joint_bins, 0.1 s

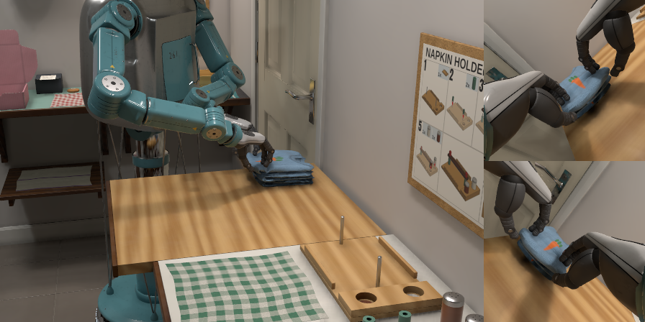R joints 40 55 -65 97 92 -24 -34, 459 -177 73, 11 29 -95, 61 74 29, 28, tips 15 25 124, 21 69 125, 4 68 125. L joints 42 -10 -89 83 -15 -106 106, 393 -88 72, 30 3 -95, -88 -37 -29, 29, tips 16 -25 124, 21 -69 126, 4 -68 125. Torso joints 390. Base. Camera 1062 -1775 684, -36 87 -33, 93 38 -1

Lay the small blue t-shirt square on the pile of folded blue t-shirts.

129 130 128 131 127 127 131 76 128 128 128 128 128 128 128 128 128 129 128 129 131 128 125 126 76 128 128 128 128 128 128 128 128 128 128 128 128 128
